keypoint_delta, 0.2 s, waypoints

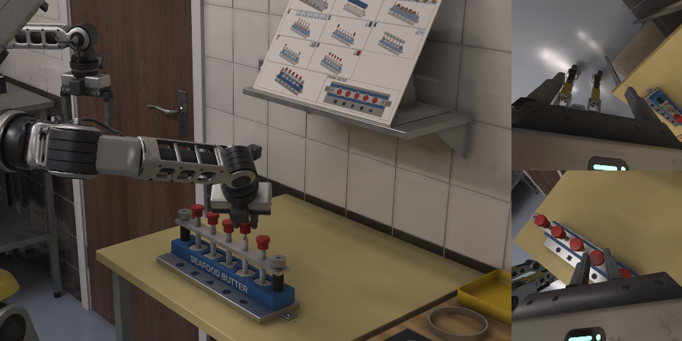R -19 600 1451, 6 77 64, 100 0 -9, 25. L -405 509 1856, 0 100 0, 91 0 -42, 110. Base. Camera 757, 0 32 95, 100 0 0

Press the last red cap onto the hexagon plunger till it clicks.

R500502500525500498475500502
